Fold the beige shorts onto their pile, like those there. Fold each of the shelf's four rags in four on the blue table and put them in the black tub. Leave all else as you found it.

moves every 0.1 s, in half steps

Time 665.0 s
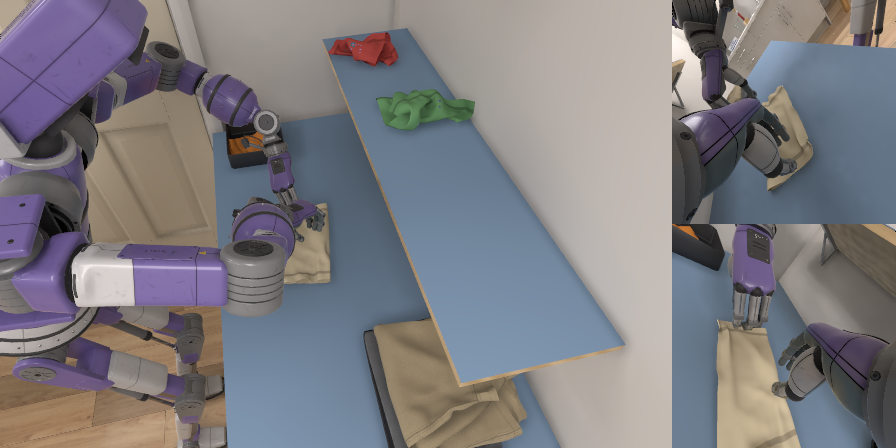C550 R477715428518598505552486584028t515526624i521569626m504569625r487569621e468633340 L463722460527596499489504599030t515476624i521431625m504431625r487430622e389641500

R517498562492466500500e494498542 L500502498498488502500
R517498562494468501500e493498550 L500502498497488504500
R516502566494468501500e489498561 L500504498499488504500
R518504568492468499500e483494568 L503500496500488502500
R517510564494470497500e478498575 L503502496498490502500
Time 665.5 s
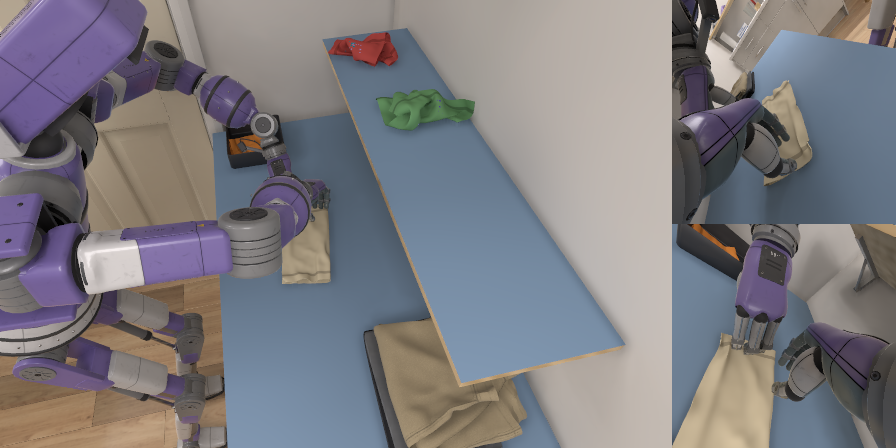C550 R482715445516599503523493597028t515526624i521569626m504569625r487569621e465632356 L463723459524597501478504597030t515476624i521431625m504431625r487430622e388640501

R517512560494474497500e473510570 L500504498498490502500
R517514560494476497500e466536561 L502502498500490502500
R512520557496476497500e460568552 L500502498500492502500
R509524549496476497500e450578550 L503502496498492502500
R504528531496480497500e449564545 L500502498498492502500
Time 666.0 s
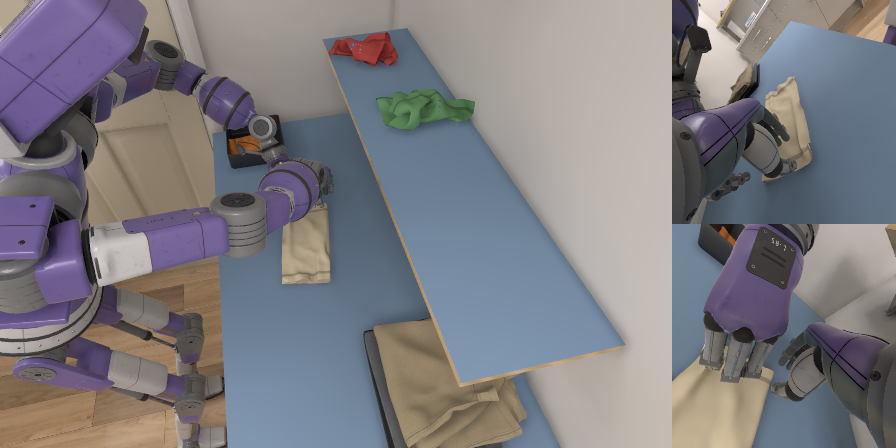C550 R485719461517599503500497600028t515526624i521569626m504569625r487569621e455643372 L464723459522597502469505595030t515476624i521431625m504431625r487430622e388640501

R501530518498486498500e457544537 L500502498500494502500
R501518506e478520518
hold
hold
hold
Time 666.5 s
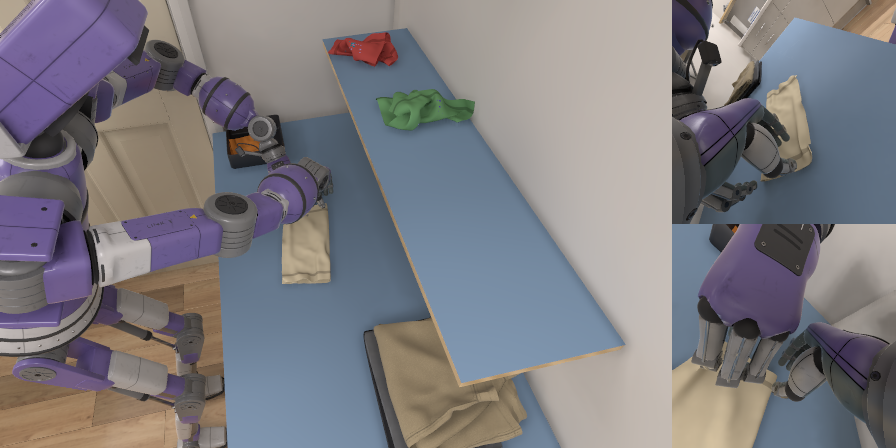C550 R485723463518598503494498600028t515526624i521569626m504569625r487569621e449649377 L464724458521598502467505594030t515476624i521431625m504431625r487430622e388640501

R500504500 L502504500
R500508500 L504508501
R500512500 L506512501
R500516500 L506514501
R500520500 L506518503
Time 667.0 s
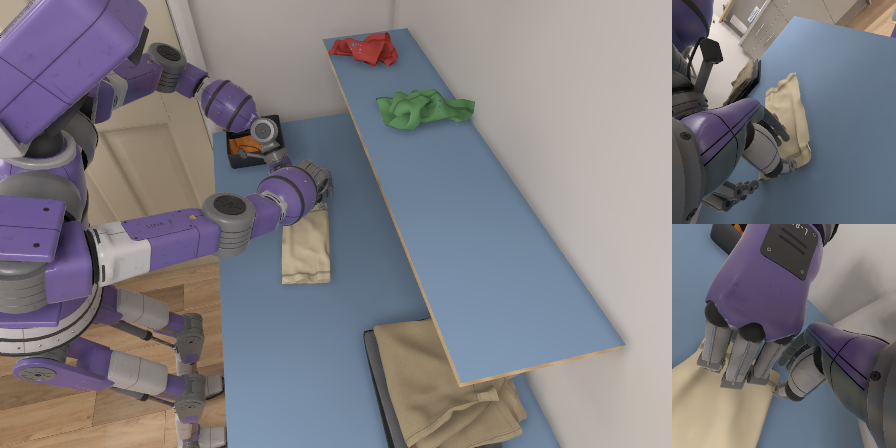C550 R485726463518598503494498600028t515526624i521569626m504569625r487569621e447651378 L465726459521598502467505594030t515476624i521431625m504431625r487430622e390642500

R500520500 L504520501
R500520502 L502518500
R500518500 L500518500
R498514500 L500514502
R500510498 L500510500
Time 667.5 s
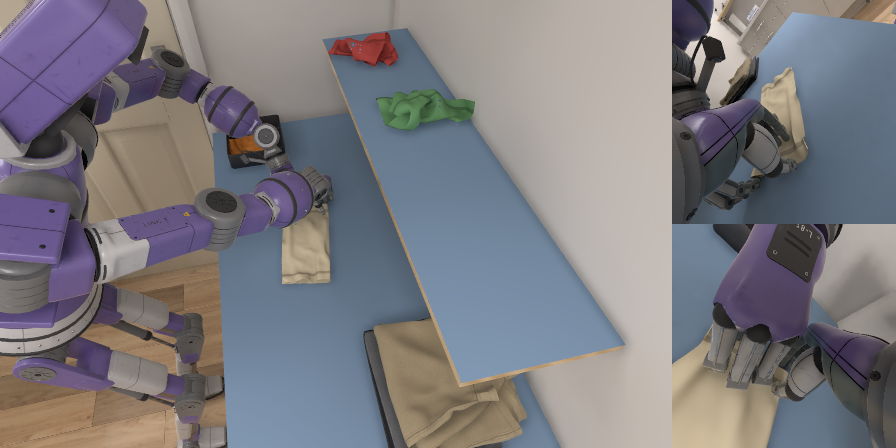C550 R485731463518598503494498600028t515526624i521569626m504569625r487569621e441653384 L465730459521598502467505594030t515475624i521431625m504431625r487430622e391645499

L500508500
Lt499500500
L500508500
Rt500499500e506506491
R500506498
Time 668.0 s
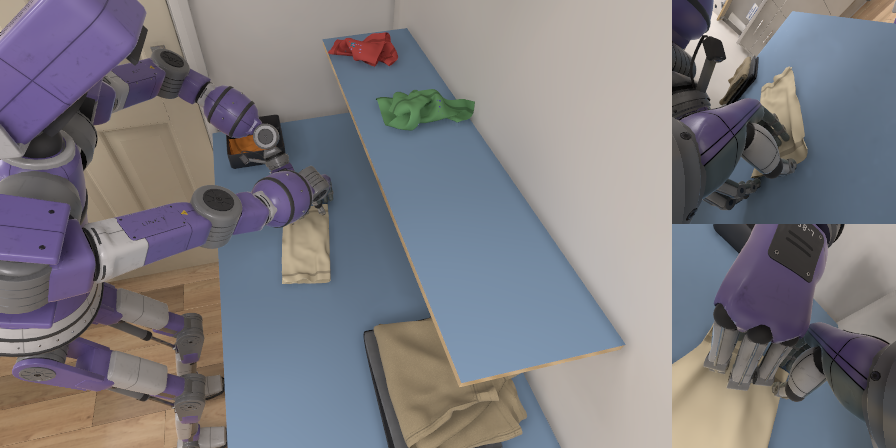C550 R485731463518598503494498600028t515526624i521568625m504569625r487569621e440653385 L465731459521598502467505594030t515475624i521430625m504431625r487430622e391645498

hold
Rt501499501 Lt500500501
Lt499503500i500507500m500505500r500502500
Lt501490500
Ri501499500 Lt501483500i500508500
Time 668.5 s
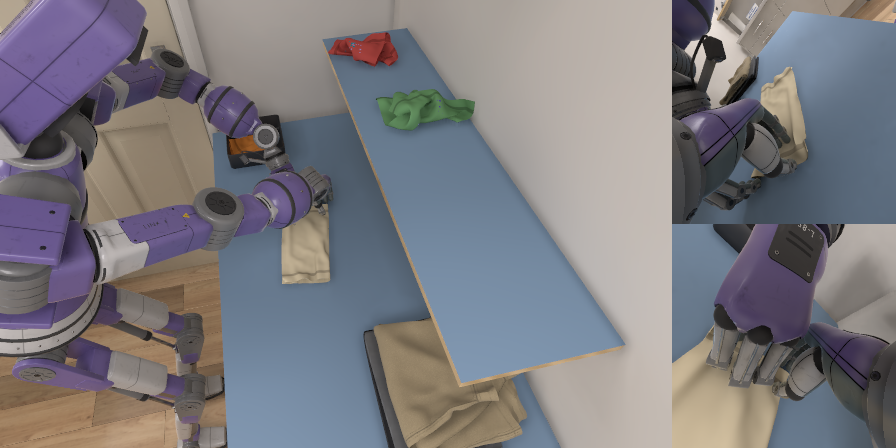C550 R485731463518598503494498600028t514526624i521569625m504569625r487569621e440654384 L465730459522598502467505594023t515474624i521436626m504435625r488432622e391645499

Lt501484500i500506500
hold
R500506498t501499500
hold
Rt502499500
hold
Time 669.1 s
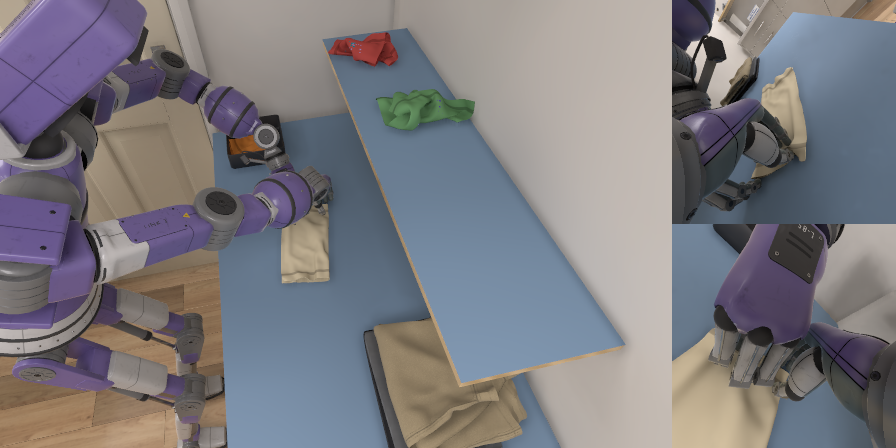C550 R485731463518598503494498600028t515525624i522568625m504569625r487569621e440654384 L466731459522598502467506594009t515461625i521439626m504436625r488432622e391645498

Rt502499500
hold
hold
Rt502508500i499494500m500496500r500499500
Ri500492500
Ri500493500
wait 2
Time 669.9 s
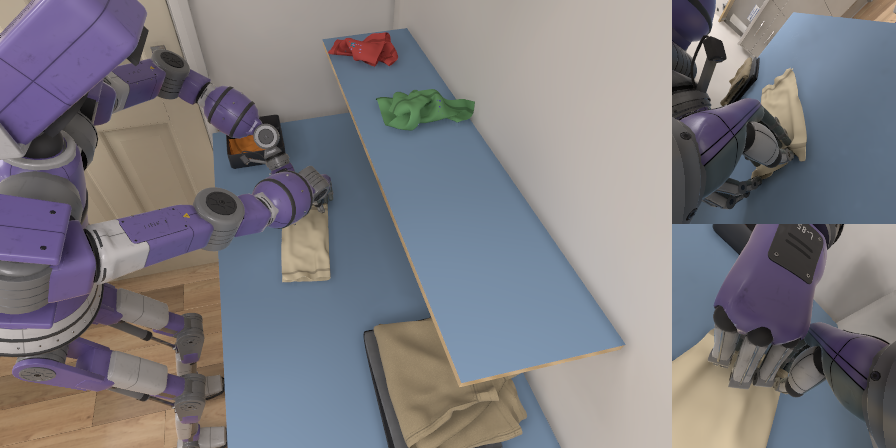C550 R485730464518598504494497600016t516533624i521563626m504565625r487568621e441654384 L466731459522598501467506594008t515461625i521439626m504436625r488432622e391645498

hold
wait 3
Lt502494499i499515494
Lt505478491
Lt506471485i500514494
Lt507470484i500513494
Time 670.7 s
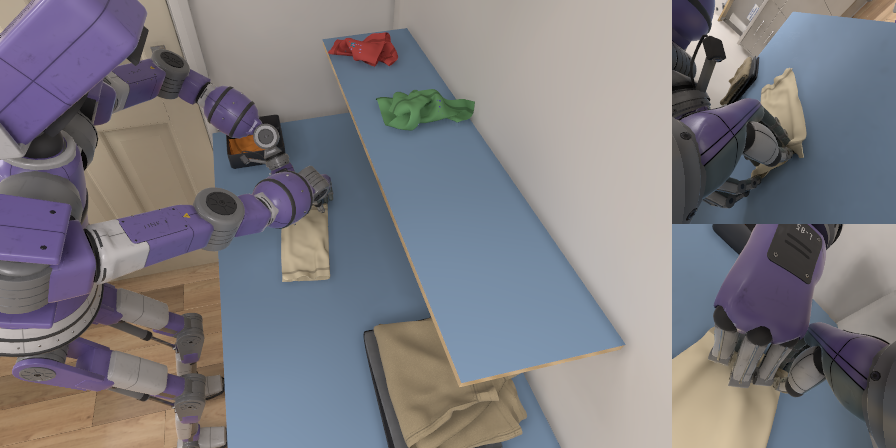C550 R485730464518598504494497600016t516533624i521563626m504565625r487568621e441654384 L466731459522598502467506594003t516457623i522442625m504436625r488432622e391645498

hold
hold
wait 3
Rt503518496i500501499
Rt503520495i499486496
Ri499484494
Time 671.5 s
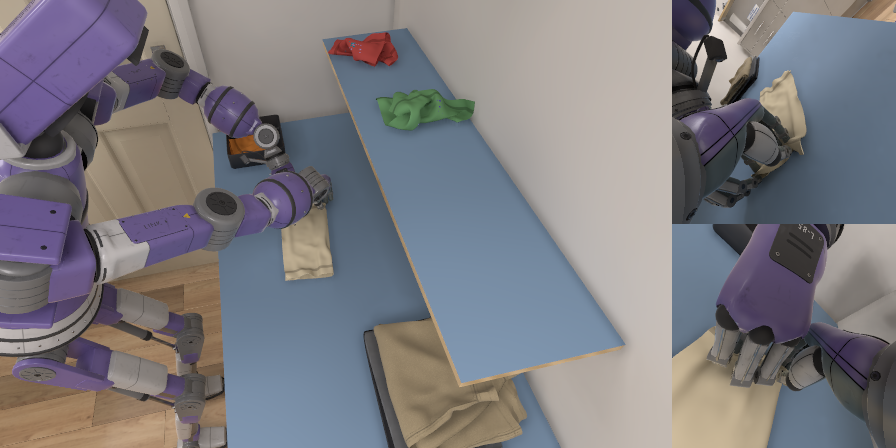C550 R485731464518598504494497600001t518546622i521560625m504565625r487568621e441654384 L466731459522598502467506594001t516454622i523440625m504436625r488432622e391645498

hold
hold
Ri500486494
hold
hold
Ri498486494
Ri498485494
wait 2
R500500498 L498502498
R502494500 L500496498
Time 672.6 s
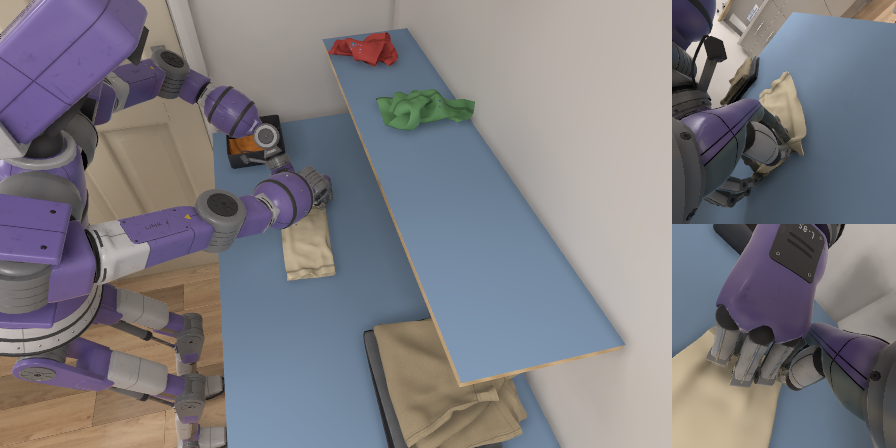C550 R485731463518598503494498600001t518545622i522559625m504565625r487568621e441654383 L466730459522598502467506594000t515452621i523439625m504435625r488432622e391645499

R502484500 L503486496i498515493e504486503
R498476500 L501478496i497516494e503480505
R499474496 L501472496i497516494
R497474493 L501474494i497516494
R497474493 L501474492i498516494
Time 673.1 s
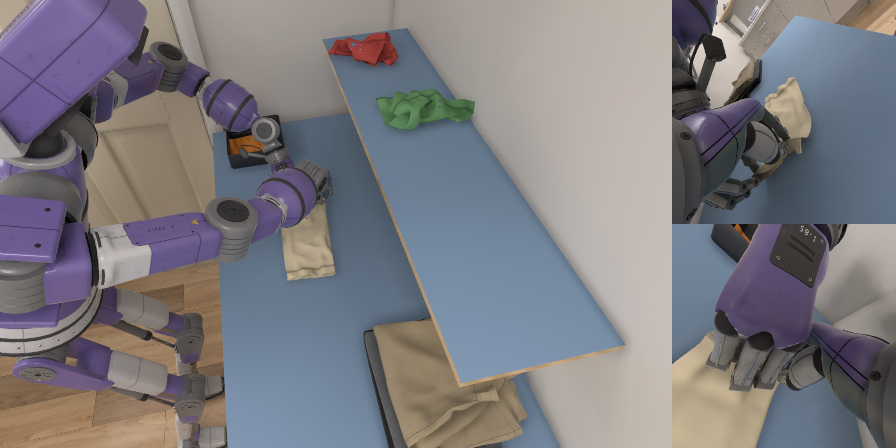C550 R485724463518598503494498600001t518545622i522558625m504565625r487568621e449652376 L466724458521598502467505594000t515446619i522437626m504435625r488432622e391641500

R500476492 L501476492
R501482492 L499482494
R501488492 L499488496
Re504504491 L500494498
L500498498
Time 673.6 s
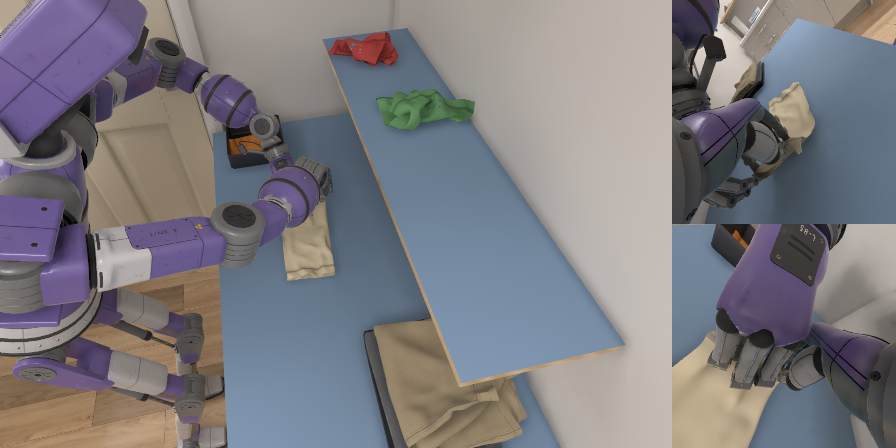C550 R485720461518598503494498600001t518545622i522558625m504565625r487568621e453650371 L466720456521598502467505594000t515446619i522437626m504435625r488432622e390638501

hold
hold
R499494494 L501496496
R500488488 L502488490500502500500
R504482480502498500500 L503482484502502500500
